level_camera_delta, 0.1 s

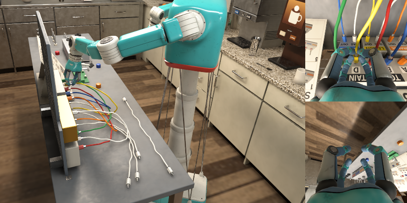R 14 637 1752, -19 97 14, -97 -17 -15, 38, tips 0 -25 123, 26 0 123, 0 26 123, -26 0 123. L -375 696 1274, -21 97 -10, 91 15 -37, 13, tips 0 11 122, 10 0 122, 0 -15 123, -16 0 123. Base. Camera 881, 3 52 85, 100 -6 0

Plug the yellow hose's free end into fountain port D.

R500500500500500500499t500500500i500500500m500500500r500500500 L495500498500500500487t500483490i477500484m500528482r527500483 B500500500
